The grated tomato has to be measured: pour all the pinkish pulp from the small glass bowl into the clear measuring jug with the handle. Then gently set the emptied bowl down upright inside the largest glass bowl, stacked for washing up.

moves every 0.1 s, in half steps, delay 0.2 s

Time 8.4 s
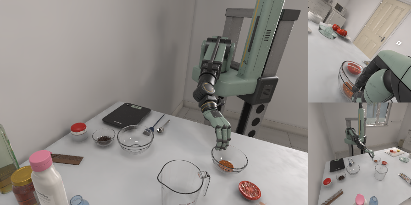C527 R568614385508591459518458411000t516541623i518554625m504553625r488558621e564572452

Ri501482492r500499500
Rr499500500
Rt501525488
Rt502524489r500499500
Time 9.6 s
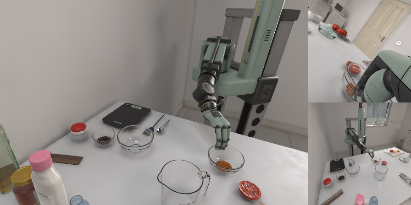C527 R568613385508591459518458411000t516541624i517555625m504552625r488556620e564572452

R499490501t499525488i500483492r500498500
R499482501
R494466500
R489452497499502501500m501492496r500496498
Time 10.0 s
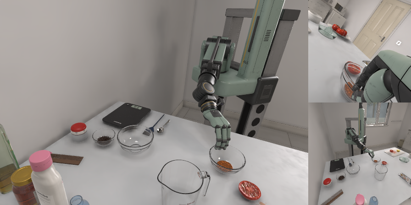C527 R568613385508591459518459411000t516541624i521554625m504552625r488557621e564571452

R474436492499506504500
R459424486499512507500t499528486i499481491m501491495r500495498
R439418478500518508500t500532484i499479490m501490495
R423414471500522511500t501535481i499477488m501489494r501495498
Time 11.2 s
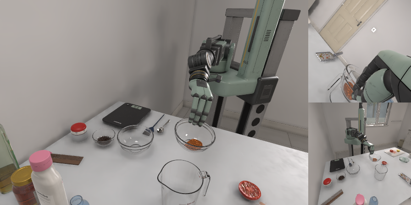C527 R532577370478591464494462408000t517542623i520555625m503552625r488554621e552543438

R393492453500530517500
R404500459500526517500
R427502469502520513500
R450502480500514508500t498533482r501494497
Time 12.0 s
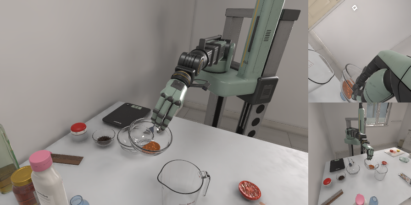C527 R509576360460587472479461410000t517541624i521555626m503552625r488555621e543543423

Rt497533481
hold
R501498501502500504500
R504498498503500508500
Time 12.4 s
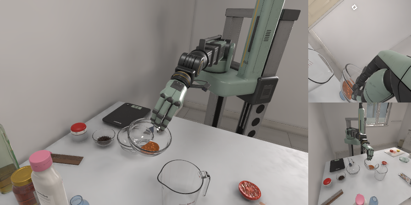C527 R509576360460587472479461410000t517541624i521555626m503552625r488555621e543543423

R511500494509500517500
R518502490512500525500t496532482
R522504485516498532500
R525506485519498538500
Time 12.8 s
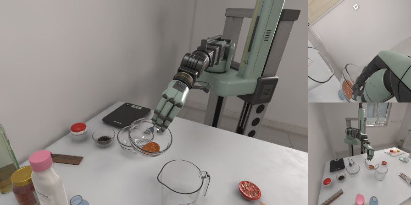C527 R511577359451584476482464408000t517541624i521555625m503552625r488555621e546543421

R526506484522498540500
R528508482525498540500
R525506482525500540500
R524506484525500538500
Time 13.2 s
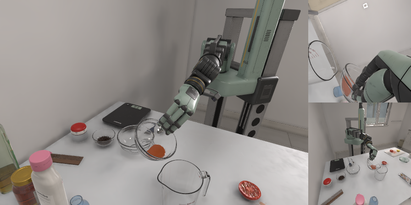C527 R514578357436575484490471405000t517541624i521555625m503552625r488555621e555546416

R522504485524500536500
R520504488523500533500
R517504488521500531500
R514504491521500528500
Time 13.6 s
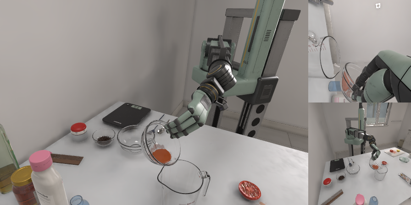C527 R518579354421561494495484401000t516541624i521555625m503552625r488555621e563549410

R511502494518500525500
R510500493516500524500t495533482i498477488m502489494
R510500493516500524500
R510500493516500524500
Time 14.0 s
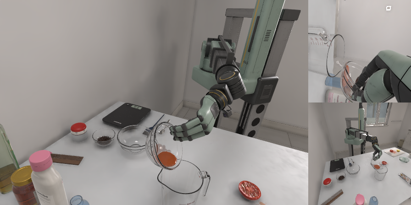C527 R520579353412548500497494400000t516541624i521554625m503552625r488555621e568552405

R511500494516500524500
R511500494515500522500
R510498493515500522500
R510498493516500521500m500490495r500492496
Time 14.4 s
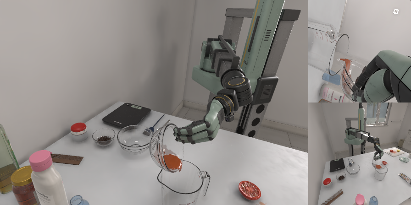C527 R521579352407536504497503400000t516540624i521553625m505552625r488556621e572555402

R511498491518500522500
R513498493516500524500
R511498491518500525500
R514500491518500528500
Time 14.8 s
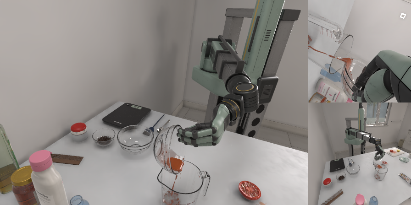C527 R523578350403523507496513401000t515540624i521553625m504552625r487555621e576558399

R515500490519500529500
R517500488521500531500
R517500488522500532500i498479489
R517502488523500533500
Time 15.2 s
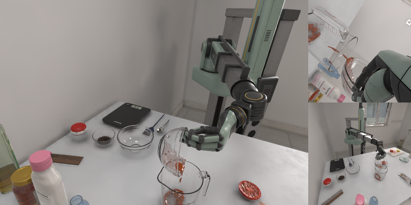C527 R526578349401506508493522403000t515540624i521553625m504552625r487555621e580562395

R517502488522500532500
R514504491521500528500
R508502494515500519500
R506500497509500514500
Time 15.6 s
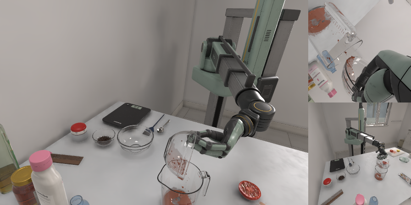C527 R529578346401485508487535407000t515540624i521553625m504552625r487555620e584568392

R501498499504500507500
hold
hold
hold
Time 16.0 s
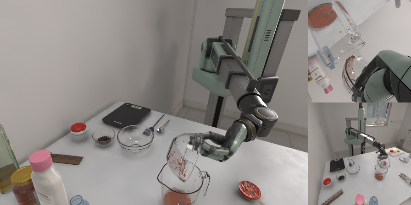C527 R530578346402480507486537408000t515539624i521553625m504551625r487555620e585570391

hold
hold
hold
hold
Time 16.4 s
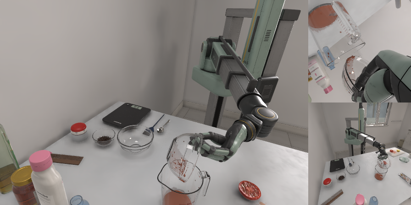C527 R530578346402480507486537408000t515539624i521553625m504551625r487555620e585570391

hold
hold
hold
hold
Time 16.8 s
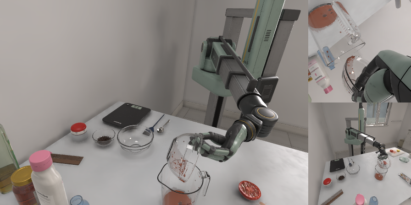C527 R530578346402480507486537408000t515539624i521553625m504551625r487555620e585570391

hold
hold
Ri498480490r501492496
hold
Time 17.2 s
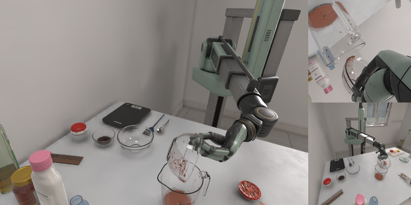C527 R530578346402480507486537408000t515539624i521553625m504551625r487555620e585570391

hold
hold
hold
hold
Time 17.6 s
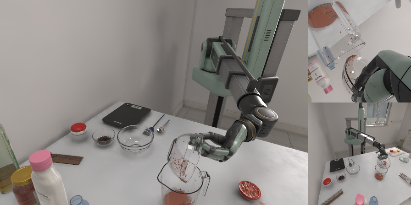C527 R530578346402480507486537408000t515539624i521552625m504551625r487554620e585570391

hold
R497498503497500497500
R494496506494500494500
R490494507490500488500
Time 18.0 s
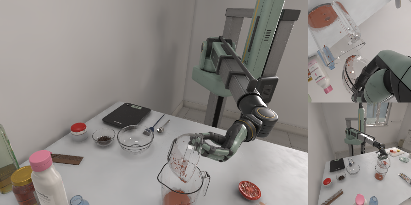C527 R530578346402481507486537408000t515539624i521552625m504551625r487554620e585570391

R486492509484500479500
R482490513478500471500
R479490516472500463500
R474488522469500457500
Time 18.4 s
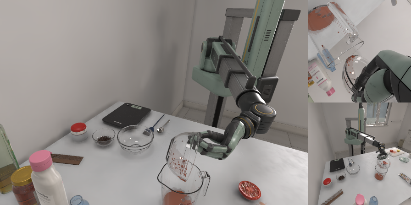C527 R528578347401494508490530405000t515539624i521552625m504551625r487554620e583567393

R470488526466502451500
R465486533463502449500
R462486543462504447500
R459488555463506449500
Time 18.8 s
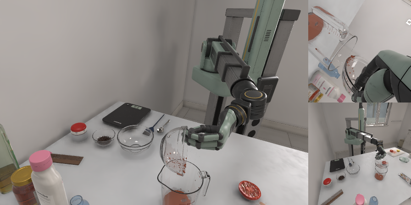C527 R523577352403523508495513401000t515539624i521552625m504551625r487554620e577558398

R456490566465510447500
R454496578468512447500
R450502585466512446500
R449510592468512447500
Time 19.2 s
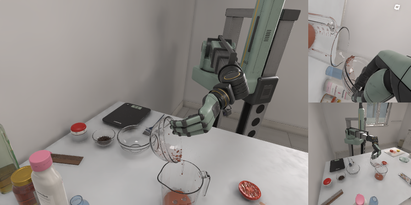C527 R516577362415553505491495401000t515539624i521552625m504551625r487554620e567549410

R446516595468514447500
R446522595469514446500
R446524595469514446500
R446526595469514446500
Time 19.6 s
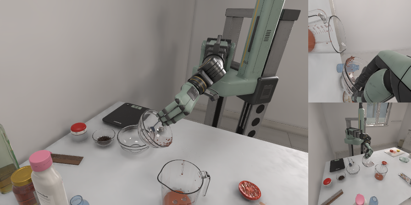C527 R508582377436577499480481404000t515539624i522552625m504551625r487554620e554546427

R446526595469514446500
R449526589470514450500
R453524582472512454500
R459520569476510461500
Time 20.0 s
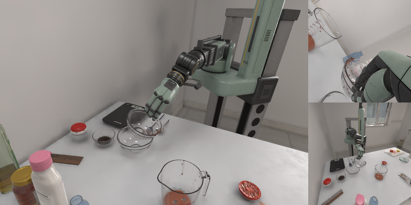C527 R500587392462592488465474410000t515539624i522553625m504551625r487554620e541547444

R466516559481508468500
R474512542487506476500
R484508529491506483500
R491504516
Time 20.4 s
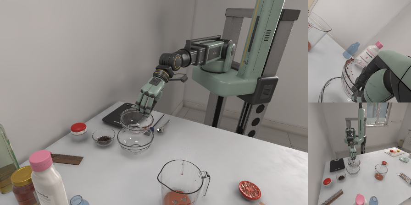C527 R496590401478595480457472414000t515539624i522553625m504551625r487554620e532549455

hold
hold
hold
R499500499503500497500t497535481m501492496r502492496
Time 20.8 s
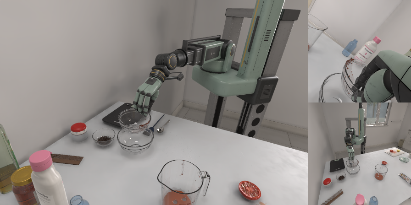C527 R495591402481596478454472416000t515539624i522553625m504551625r487554620e530550457

R499502499507500496500
R497508497515500490500
R496514496522500485500
R493520493529498481500r500493496
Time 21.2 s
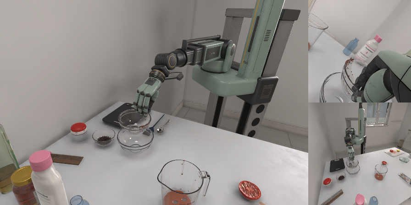C527 R495592402484597483453478414000t516539624i522553625m505551625r489554620e529549456

R493524490533498477500
R493528493532500478500
R494532494526500481500
R496536499520500488500
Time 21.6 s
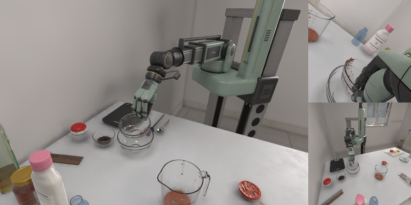C527 R495596401495600499453497412000t515539624i522553625m505551625r488554620e523546447

R499536499
R499532499506500497500
R499526501
R499520501
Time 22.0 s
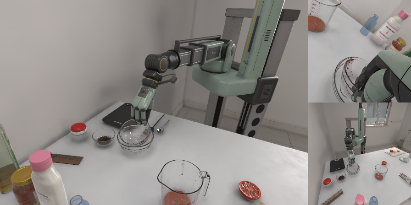C527 R495602401501600508453508412000t515539624i522553625m505551625r488554619e520549442

R499514501
R499508501
R499506501
hold
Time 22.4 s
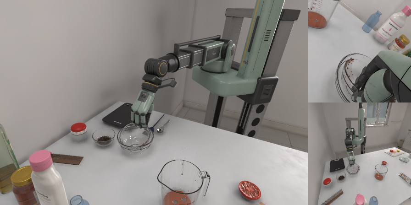C527 R494605401501600509453508412000t515539624i522553625m505551625r488554619e520552442

hold
hold
Rt498527487i498484492m500494496r501495497
Rt498510497i499495498m500498499r500498499
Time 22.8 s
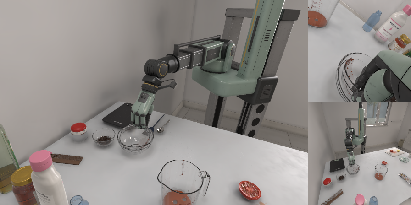C527 R494606401501600509453508412000t515539624i522553625m505551625r488554619e520552442

Rt500499500i500501500m500501500r500501500
hold
Rt499499500i500501500m500501500r500501500
Rm500501500r500501500
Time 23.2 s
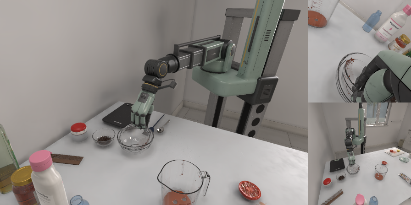C527 R494606401501600509453508412001t517537625i521555625m505552626r488555620e520552442

Rt499498500i500503500m500503500r500503500
Rt499494499i500507500m500508500r500508501
Rt499489499i500511500m500511500r499511501
Rt499491499m499511500r499511501
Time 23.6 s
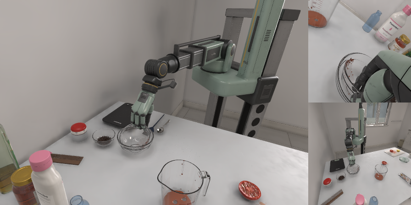C527 R494606401501600508453508412007t516535625i521558625m505556625r488559620e520552442

Rt500495500r499507501
Rt500499500r500502501
R499498504497500500500t500501500
R498490514492500503500t500501500r500498500
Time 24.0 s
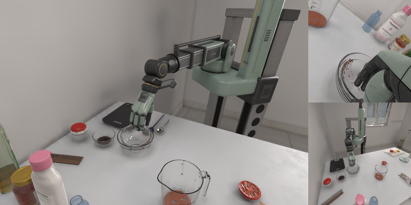C527 R494606401501600508453508412025t515526624i521567625m504566625r487569621e520552442

R498484528482500508500r500498500
R505484538473500511500
R512492539468500514500
R515502534466500515500
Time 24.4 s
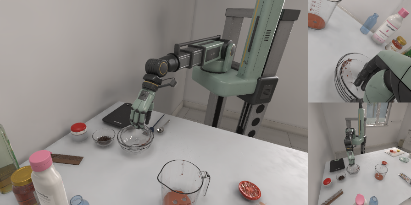C527 R495604405497600498453497412024t515527624i521567625m504567625r487567622e522553449

R512512525469500515500
R506518517473500513500
R503522508479500510500
R499522504486500506500
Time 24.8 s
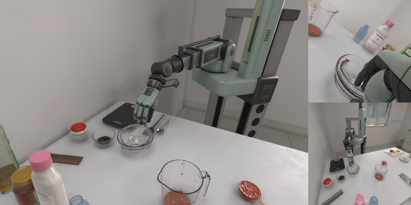C527 R496606408489598481454478414024t515527624i521567625m504567625r487567622e528559461

R499518501
R497512500
Rt500498500i500502500m500501500r500502500
R499496501
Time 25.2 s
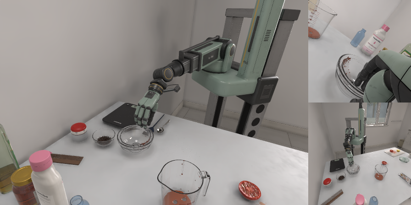C527 R496609408487596476454473415025t515527624i521567625m504567625r487567622e529563463

R499486501m500502500r500502500
R500468503t500495500i500504500m500505499r500505500
R500450503t500498500i500502500m500502500r500502500
R503430508499500501500t500496500i500504500m500504500r500504500
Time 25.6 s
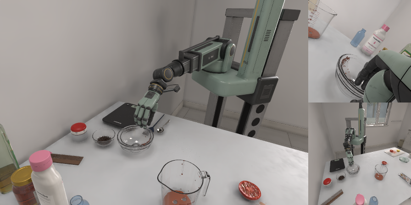C527 R496607408487596477454473415029t515525624i521569625m504569625r487570622e529562463

R506416514496500502500t500499500i500502500m500501500r500501500
R510406521494500503500t500495500i500505500m500505500r500505500
R512400525492500503500t500498500i500501500m500501500r500501500
R513406527493500504500t500495500i500504500m500504500r500504500
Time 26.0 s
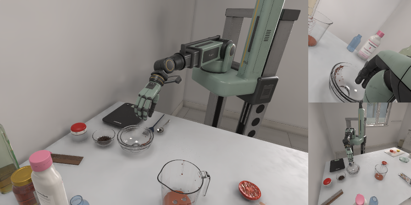C527 R497594410486596475454471416037t515521624i521573625m504573625r487573622e531552466

R512414525492500503500t500499500i500501500m500501500r500501500
R509436520494500503500t500495500i500505500m500505500r500505500
R506454514496500502500t500493500i500507500m500507500r500507500
R503476508t500490500i500510500m500510500r500510500
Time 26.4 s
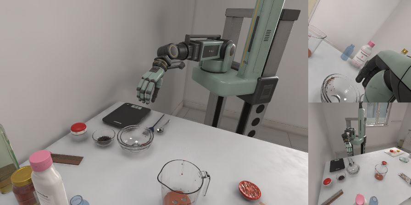C527 R500579414484594471455467417046t515517624i521577625m504578625r487578622e534543471

Rt500489500i500511500m500511500r500511500
Rt501489500i500511500m500511500r500511500
Rt501488500i500511500m500511500r500511500
Rt500488500i500511500m500511500r500511500
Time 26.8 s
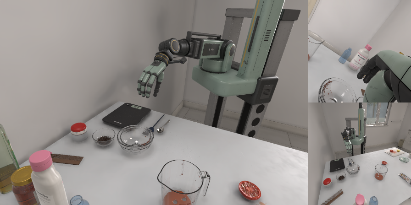C527 R500577415484594470455466417069t515505624i521589626m504589625r487590622e535541472

Rt500488499i499508500m500511500r500511500
Rt500490499i500509499m500510500r500510500
hold
Ri500504499
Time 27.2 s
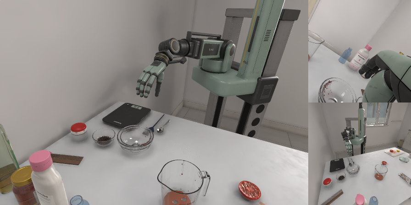C527 R500577415484594470455466417096t515489623i521603625m504604626r487605622e535541472

hold
hold
hold
hold
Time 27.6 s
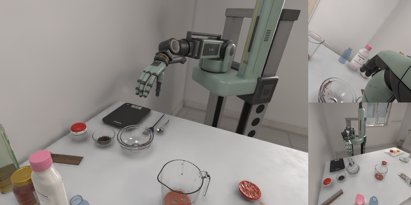C527 R500577415484594470455466417096t515488623i521606624m504606625r487607622e535541472

hold
hold
hold
hold
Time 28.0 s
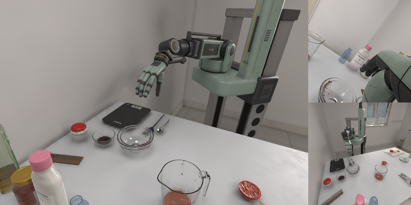C527 R500577415484594470455466417096t515488623i521606624m504606625r487607622e535541472

hold
hold
hold
hold
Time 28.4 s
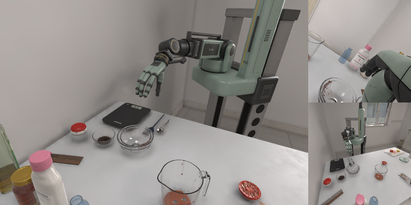C527 R500577415484594470455466417096t515488623i521606624m504606625r487607622e535541472

hold
hold
